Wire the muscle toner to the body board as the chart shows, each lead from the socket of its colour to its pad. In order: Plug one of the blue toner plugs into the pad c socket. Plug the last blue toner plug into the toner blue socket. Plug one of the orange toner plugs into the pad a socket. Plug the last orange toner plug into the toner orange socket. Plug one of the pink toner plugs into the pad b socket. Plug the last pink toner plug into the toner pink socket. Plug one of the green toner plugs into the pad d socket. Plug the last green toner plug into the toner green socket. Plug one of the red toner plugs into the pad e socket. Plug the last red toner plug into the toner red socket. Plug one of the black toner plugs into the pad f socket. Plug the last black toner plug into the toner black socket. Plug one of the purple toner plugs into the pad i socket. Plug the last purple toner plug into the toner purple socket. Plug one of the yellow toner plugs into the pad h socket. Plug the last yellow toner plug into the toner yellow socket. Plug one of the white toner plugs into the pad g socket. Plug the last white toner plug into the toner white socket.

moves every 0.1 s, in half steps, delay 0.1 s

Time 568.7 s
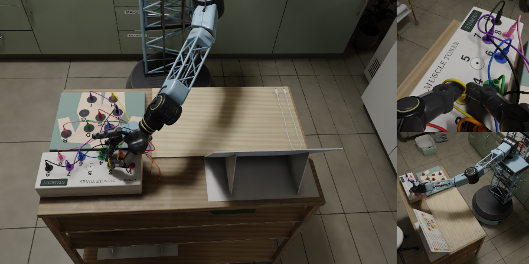C553 R440769415432567469456496590001t500489675i530605672m500512678r470595676e521690541

R498514502
R498502502t500507497i500503498
R498500502t500503498i500505496m500491496r500507496
Rt500495499i500510493m500501498r500517491
R498502500t500490500i500517487m500508499r500528482
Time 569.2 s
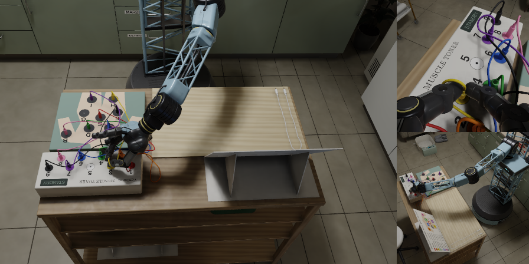C553 R440768416433567470456496590002t500487676i530606671m500512678r470601673e522688541

Rt500490500i500517487m500509500r500523484
Rt500490501i500511491m500509501r500511491
Rt500493501i500508493m500504501r500505495
Rt500495500i500504496m500501500r500504496
Rt500496500r500505496
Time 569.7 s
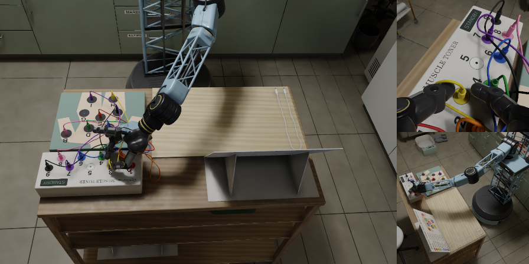C553 R440769416433567470456496590022t500476676i530624658m500521678r470619662e522689541

hold
Rr500505496
Rt500500501r500502498
hold
Rm500499500
